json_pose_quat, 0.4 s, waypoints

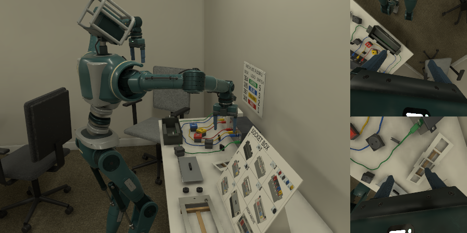R 441 -413 165, 0 0 -100, 54 -84 0, 82. L 305 176 449, 0 0 -100, 0 100 0, 110. Base. Camera -540 -1406 728, 54 77 -34, 82 -58 -3
{"right": {"position": [0.441, -0.413, 0.165], "rotation": [0.000, 0.959, 0.283, 0.000], "gripper": 0.082}, "left": {"position": [0.305, 0.176, 0.449], "rotation": [0.001, 0.000, 1.000, -0.001], "gripper": 0.110}, "base": [0.000, 0.000, 0.000]}

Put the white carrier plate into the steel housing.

{"right": {"position": [0.449, -0.480, 0.110], "rotation": [0.004, 1.000, 0.005, 0.003]}, "left": {"position": [0.305, 0.176, 0.448]}, "base": [-0.001, 0.000, 0.000]}
